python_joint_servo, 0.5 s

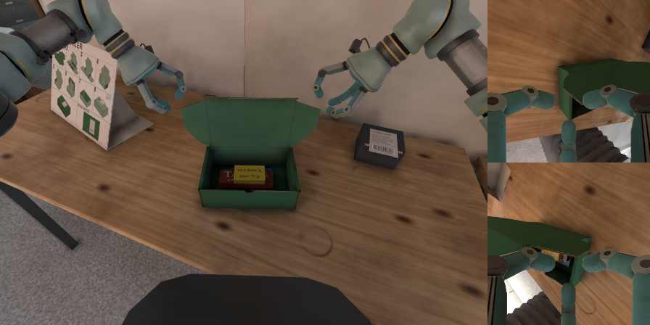R joints 86 37 -58 70 -114 110 -68, 617 -180 222, 12 57 -81, -33 -75 -58, 36, tips 0 -26 133, 22 13 133, -23 13 133. L joints 99 33 -87 53 -95 109 -72, 630 204 206, -1 -50 -87, 51 -75 42, 36, tips 0 27 133, 22 -13 133, -22 -13 133. Torso joints 283. Base. Head 2 45. Camera 108 2 521, 71 2 -71, 3 -100 0
right.servo_j([1.496, 0.639, -1.015, 1.228, -1.984, 1.919, -1.192])
right.gripper.move(0.036)
right.move_thumb(0.000, -0.026, 0.133)
right.move_index(0.022, 0.013, 0.133)
right.move_middle(-0.023, 0.013, 0.133)
left.servo_j([1.732, 0.570, -1.526, 0.917, -1.666, 1.905, -1.252])
left.gripper.move(0.036)
left.move_thumb(0.000, 0.027, 0.133)
left.move_index(0.022, -0.013, 0.133)
left.move_middle(-0.022, -0.013, 0.133)
torso.move(0.283)
base.move(0.000, 0.000, 0.000)
head.move(0.033, 0.778)

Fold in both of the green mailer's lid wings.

right.servo_j([1.603, 0.524, -1.192, 0.911, -2.013, 2.095, -1.293])
right.move_thumb(0.000, -0.027, 0.133)
right.move_index(0.023, 0.013, 0.133)
left.servo_j([1.733, 0.571, -1.525, 0.921, -1.666, 1.904, -1.250])
left.move_thumb(0.000, 0.026, 0.133)
left.move_middle(-0.023, -0.013, 0.133)
head.move(0.032, 0.777)
